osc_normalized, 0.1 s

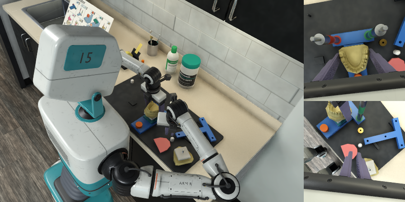R 383 -116 138, 23 21 -95, 71 -71 1, 14. L 453 64 80, 17 1 -99, 5 -100 0, 90. Base. Camera -187 -547 1073, 49 49 -73, 76 -64 9

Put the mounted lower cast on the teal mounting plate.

[0.000, 0.000, 0.000, 0.000, 0.000, 0.000, 0.79, 0.006, -0.003, -0.003, 0.000, 0.000, 0.000, -0.28, 0.000, 0.000, 0.000]
